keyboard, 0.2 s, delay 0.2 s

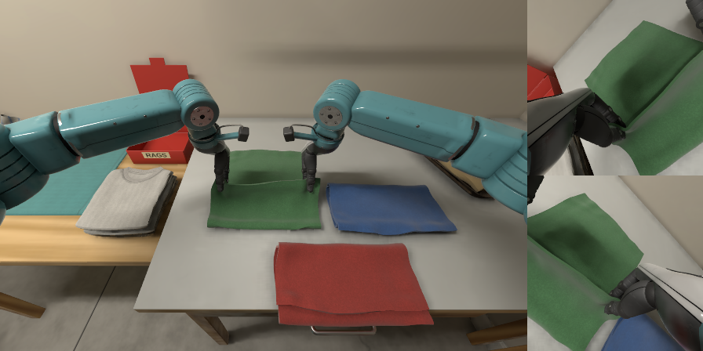R 116 398 365, 0 90 -43, 0 43 90, 0, tips 14 38 126, 21 50 126, 4 48 126. L -106 398 366, 0 90 -43, 0 -43 -90, 0, tips 13 -36 124, 22 -46 124, 5 -48 124. Base. Head 0 45. Camera 1298, 0 71 71, 100 0 0

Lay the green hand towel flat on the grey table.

R> f6 w4 L> f7 w5
